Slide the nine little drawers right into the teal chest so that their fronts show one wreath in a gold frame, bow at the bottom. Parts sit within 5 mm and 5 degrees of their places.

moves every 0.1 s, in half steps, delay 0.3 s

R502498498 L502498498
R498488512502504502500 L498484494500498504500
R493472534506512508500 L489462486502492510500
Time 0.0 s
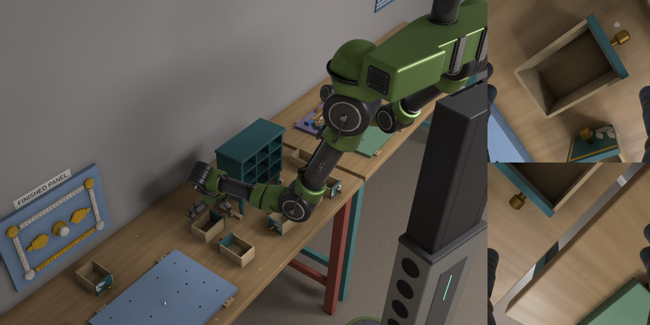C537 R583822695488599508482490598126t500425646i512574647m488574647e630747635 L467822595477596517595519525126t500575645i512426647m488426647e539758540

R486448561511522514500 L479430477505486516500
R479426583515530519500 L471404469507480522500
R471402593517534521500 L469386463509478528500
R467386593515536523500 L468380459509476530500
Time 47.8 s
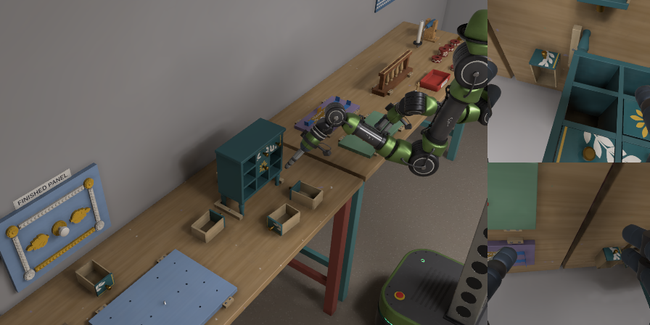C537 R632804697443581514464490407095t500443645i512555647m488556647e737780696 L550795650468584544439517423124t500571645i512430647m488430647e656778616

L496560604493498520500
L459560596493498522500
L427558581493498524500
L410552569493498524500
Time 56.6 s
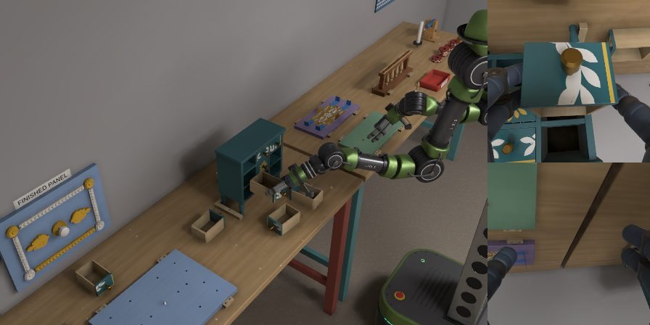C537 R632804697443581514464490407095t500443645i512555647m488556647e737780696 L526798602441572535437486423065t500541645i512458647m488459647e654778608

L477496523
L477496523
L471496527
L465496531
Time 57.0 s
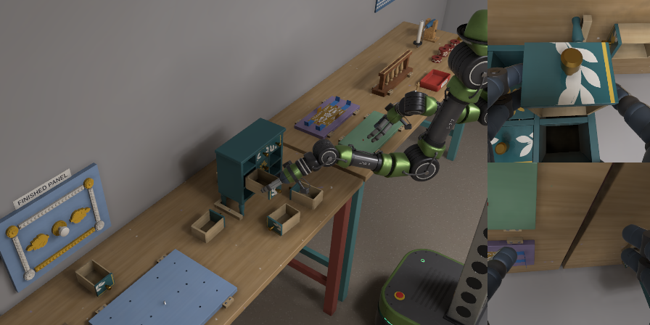C537 R632804697443581514464490407095t500443645i512555647m488556647e737780696 L521797607441573536438488422065t500541645i512458647m488459647e650777608

L459496538
L455496540
L461496535
L471496529
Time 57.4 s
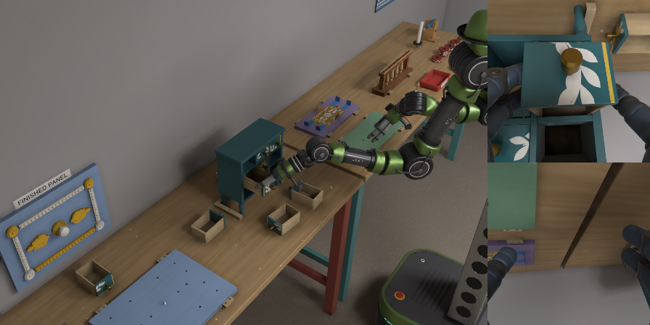C537 R632804697443581514464490407095t500443645i512555647m488556647e737780696 L515797611441573536438489422065t500541645i512458647m488459647e645775609

L485496517
hold
hold
hold
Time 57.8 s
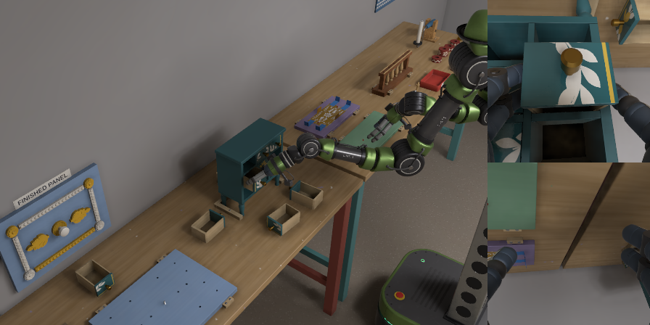C537 R632804697443581514464490407095t500443645i512555647m488556647e737780696 L508797617442573536438489422065t500541645i512458647m488459647e638773611

Lt500481497i500517498m500516498
L504496498t500494500i500506500m500505500
Lt500501500i500499500m500499500
L506496498t500502500i500498500m500498500
L506498498t500503500i500497500m500497500
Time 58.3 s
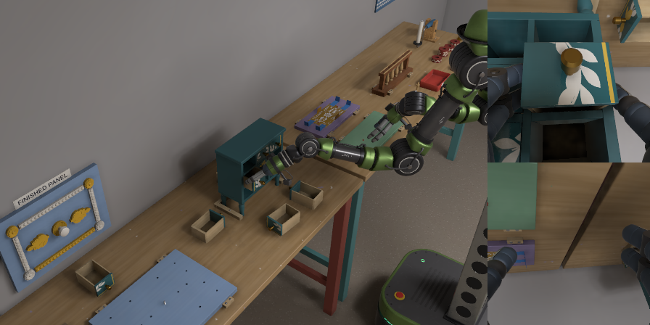C537 R632804697443581514464490407095t500443645i512555647m488556647e738780696 L508797618441573536438489422065t500541645i512457647m488459647e637772611

L510498496t500504500i500496500m500496500
L525498483t500513500i500489500m500489500
L541498466t500513500m500488500
L552500444498500500500t500509500
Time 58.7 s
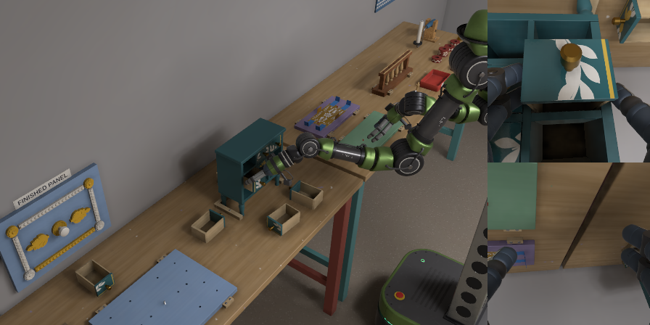C537 R632804697443581514464490407095t500443645i512555647m488556647e738780696 L508797617441573536438489422071t500544645i512455647m488457647e637772611

L551500426496500500500
L533504417494500502500
L507508418494502502500
L482508437
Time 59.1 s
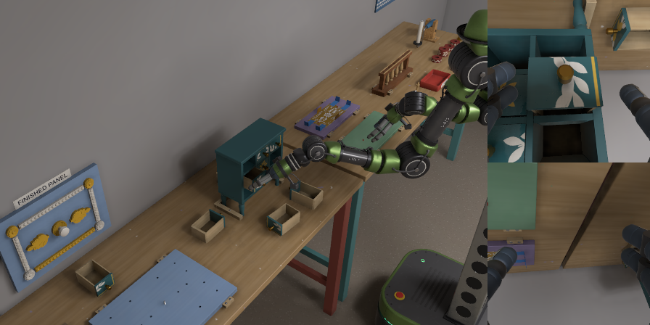C537 R632804697443581514464490407095t500443645i512555647m488556647e738780696 L515797611441573536438488422095t500557645i512445647m488445647e642774609

L465506461
L458502492
L456500514
L459498530
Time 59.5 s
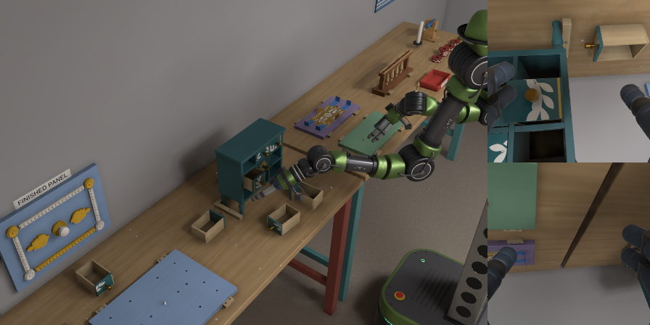C537 R632804697443581514464490407095t500443645i512555647m488556647e737780696 L515799598441573534437485423095t500557645i512444647m488444647e644775606

L463496533
L465494531m500501500
L471496527
L481496519
